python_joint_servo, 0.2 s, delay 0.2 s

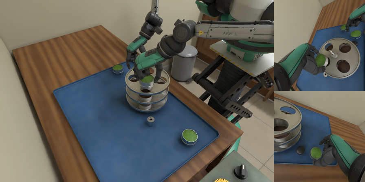R joints 113 69 -119 127 48 -53 89, 486 -193 885, 3 24 -97, 98 -17 -1, 43, tips 15 7 124, 15 86 126, 7 43 74, -10 40 66, -22 39 60. L joints 124 35 -114 97 97 -44 22, 561 35 995, -1 0 -100, -76 64 1, 30, tips 15 -16 124, 15 -78 125, 6 -45 63, -10 -43 56, -22 -42 51. Torso joints 227. Camera 814 461 1410, -32 -64 -69, -89 45 -1
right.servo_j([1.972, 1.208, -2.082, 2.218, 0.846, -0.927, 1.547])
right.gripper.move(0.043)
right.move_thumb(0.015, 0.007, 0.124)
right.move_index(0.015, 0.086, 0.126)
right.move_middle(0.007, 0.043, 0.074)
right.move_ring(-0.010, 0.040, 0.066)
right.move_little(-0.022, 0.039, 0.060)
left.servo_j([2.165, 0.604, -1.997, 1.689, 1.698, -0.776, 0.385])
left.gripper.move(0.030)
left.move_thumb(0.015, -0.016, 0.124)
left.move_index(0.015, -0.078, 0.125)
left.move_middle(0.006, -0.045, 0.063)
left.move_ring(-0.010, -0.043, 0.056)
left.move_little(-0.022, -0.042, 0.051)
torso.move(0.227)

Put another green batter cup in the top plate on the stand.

right.servo_j([1.973, 1.205, -2.083, 2.215, 0.850, -0.932, 1.542])
right.gripper.move(0.042)
right.move_middle(0.007, 0.043, 0.073)
right.move_ring(-0.010, 0.040, 0.065)
right.move_little(-0.021, 0.039, 0.059)
left.servo_j([2.163, 0.602, -1.997, 1.690, 1.694, -0.773, 0.390])
left.gripper.move(0.015)
left.move_thumb(0.016, -0.034, 0.121)
left.move_index(0.017, -0.060, 0.122)
left.move_middle(0.006, -0.044, 0.064)
left.move_ring(-0.010, -0.042, 0.056)
left.move_little(-0.021, -0.042, 0.051)
